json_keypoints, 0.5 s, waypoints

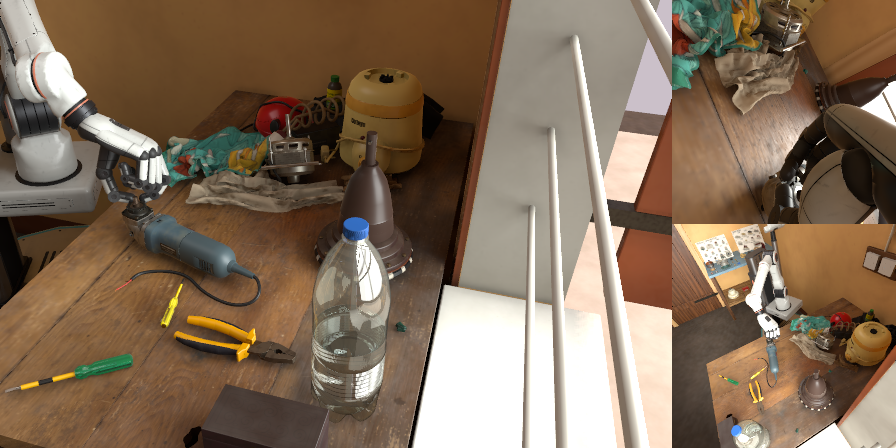R 373 -486 824, 0 -30 -95, 100 4 -1, 0, tips 23 53 155, 26 80 157, 9 62 97, -14 57 87, -30 56 78. Base. Camera 589 -1586 1511, 14 81 -56, 99 -15 3
{"arm": {"points": [373.0, -449.8, 939.0, 363.3, -486.0, 824.6, 383.3, -485.1, 824.3], "thumb": [23.3, 53.2, 154.8], "index": [26.2, 79.6, 156.5], "middle": [9.5, 62.1, 97.3], "ring": [-13.9, 57.3, 87.0], "little": [-30.2, 55.9, 78.3]}, "base": [0.0, 0.0, 0.000]}

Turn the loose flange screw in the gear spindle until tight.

{"arm": {"points": [367.0, -452.2, 938.4, 365.3, -488.3, 823.6, 384.6, -483.4, 823.4], "thumb": [24.1, 53.2, 154.8], "index": [26.2, 79.1, 156.4], "middle": [8.6, 62.8, 104.6], "ring": [-13.8, 57.3, 93.3], "little": [-29.9, 55.1, 83.6]}, "base": [0.1, -0.2, 0.000]}
